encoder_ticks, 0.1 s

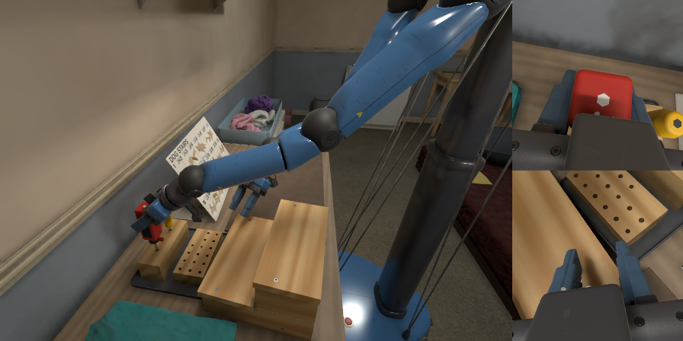R joints -40 26 52 24 -36 -34, 541 236 145, 36 61 -70, 86 -51 0, 40. L joints 17 38 37 25 -31 -34, 774 383 192, 75 1 -66, 1 -100 -1, 46. Torso joints 834. Base. Camera 365 855 681, 16 -84 -52, -98 -19 0
1597,2342,2635,2322,1635,1659,40,2246,2483,2473,2333,1699,1664,46,834,0,0,2048

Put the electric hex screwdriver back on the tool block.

1597,2341,2638,2322,1634,1660,40,2246,2494,2435,2354,1723,1641,36,834,0,0,2048
